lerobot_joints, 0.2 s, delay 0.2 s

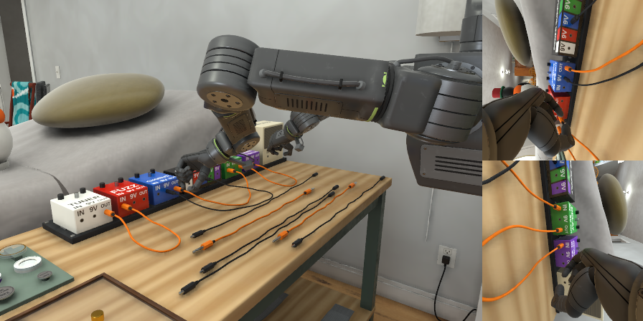R joints 98 41 -118 101 35 -70 51, 610 -251 847, 18 -61 -77, 96 28 0, 7, tips 14 25 90, 15 54 91, 5 36 62, -8 33 56, -18 33 50. L joints 103 30 -125 98 42 -74 63, 609 211 846, 13 62 -77, -98 18 -2, 7, tips 15 -25 90, 15 -54 91, 6 -37 62, -8 -34 55, -18 -33 50. Torso joints 626. Base. Camera -16 791 1135, 59 -77 -25, -79 -61 -1
{"right_j1.pos": 97.9, "right_j2.pos": 41.0, "right_j3.pos": -117.7, "right_j4.pos": 100.9, "right_j5.pos": 35.5, "right_j6.pos": -70.0, "right_j7.pos": 50.5, "right_grip.pos": 9, "right_thumb_x.pos": 14.1, "right_thumb_y.pos": 25.5, "right_thumb_z.pos": 90.2, "right_index_x.pos": 14.6, "right_index_y.pos": 53.8, "right_index_z.pos": 91.4, "right_middle_x.pos": 5.1, "right_middle_y.pos": 36.4, "right_middle_z.pos": 62.3, "right_ring_x.pos": -8.1, "right_ring_y.pos": 33.4, "right_ring_z.pos": 55.7, "right_little_x.pos": -17.5, "right_little_y.pos": 32.7, "right_little_z.pos": 50.4, "left_j1.pos": 102.5, "left_j2.pos": 29.7, "left_j3.pos": -125.0, "left_j4.pos": 97.6, "left_j5.pos": 41.8, "left_j6.pos": -74.1, "left_j7.pos": 62.6, "left_grip.pos": 9, "left_thumb_x.pos": 15.0, "left_thumb_y.pos": -25.3, "left_thumb_z.pos": 90.4, "left_index_x.pos": 14.7, "left_index_y.pos": -53.7, "left_index_z.pos": 91.3, "left_middle_x.pos": 5.6, "left_middle_y.pos": -36.7, "left_middle_z.pos": 62.2, "left_ring_x.pos": -8.2, "left_ring_y.pos": -34.0, "left_ring_z.pos": 55.3, "left_little_x.pos": -17.6, "left_little_y.pos": -32.6, "left_little_z.pos": 49.9, "t1.pos": 625.6, "forward.pos": 0.0, "left.pos": 0.0, "turn_left.pos": 0.0}

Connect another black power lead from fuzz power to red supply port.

{"right_j1.pos": 98.1, "right_j2.pos": 48.7, "right_j3.pos": -119.9, "right_j4.pos": 102.2, "right_j5.pos": 35.3, "right_j6.pos": -74.4, "right_j7.pos": 54.7, "right_grip.pos": 8, "right_thumb_x.pos": 14.7, "right_thumb_y.pos": 25.7, "right_thumb_z.pos": 90.4, "right_index_x.pos": 14.8, "right_index_y.pos": 53.1, "right_index_z.pos": 91.1, "right_middle_x.pos": 4.7, "right_middle_y.pos": 36.5, "right_middle_z.pos": 62.1, "right_ring_x.pos": -8.2, "right_ring_y.pos": 33.4, "right_ring_z.pos": 55.7, "right_little_x.pos": -17.8, "right_little_y.pos": 33.0, "right_little_z.pos": 49.7, "left_j1.pos": 104.9, "left_j2.pos": 26.8, "left_j3.pos": -130.5, "left_j4.pos": 97.1, "left_j5.pos": 50.4, "left_j6.pos": -80.7, "left_j7.pos": 72.1, "left_grip.pos": 9, "left_thumb_x.pos": 14.2, "left_thumb_y.pos": -25.5, "left_thumb_z.pos": 90.4, "left_index_x.pos": 14.6, "left_index_y.pos": -53.3, "left_index_z.pos": 91.4, "left_middle_x.pos": 5.6, "left_middle_y.pos": -36.8, "left_middle_z.pos": 62.4, "left_ring_x.pos": -8.2, "left_ring_y.pos": -33.6, "left_ring_z.pos": 55.1, "left_little_x.pos": -17.9, "left_little_y.pos": -33.1, "left_little_z.pos": 49.4, "t1.pos": 625.1, "forward.pos": 0.0, "left.pos": 0.0, "turn_left.pos": 0.0}
